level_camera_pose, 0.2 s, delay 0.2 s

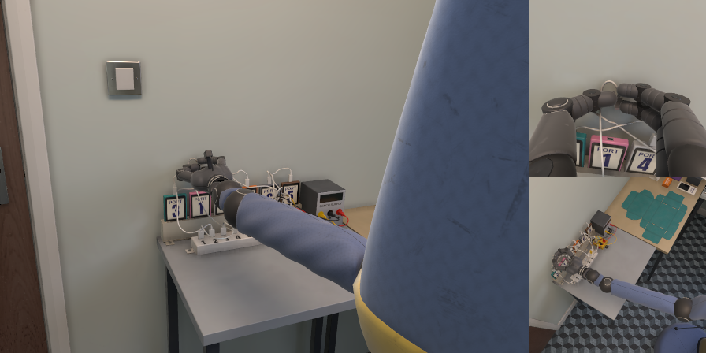R -180 388 1256, -41 0 91, 91 -12 41, 1, tips 0 -13 158, 15 8 159, -15 14 162. Base. Camera 602, 1 31 95, 100 -4 0
R455597564459500591591488541001t500500500i500500500m500500500 B500500500

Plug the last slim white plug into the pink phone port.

R455597565459500591591488541000t500509494i500495497m500488494
